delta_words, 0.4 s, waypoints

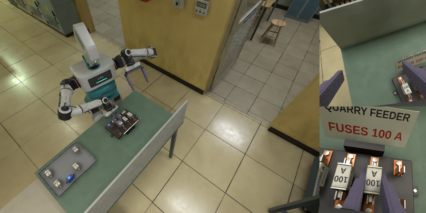R -322 1300 801, 45 83 -34, -62 1 -78, 29. L -137 985 972, 39 79 -47, -77 0 -64, 128. Base. Camera 1358, 1 79 61, 100 -2 0

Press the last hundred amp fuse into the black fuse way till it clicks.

R down 12 tipaway 0 close 29 L right 0 B500500500
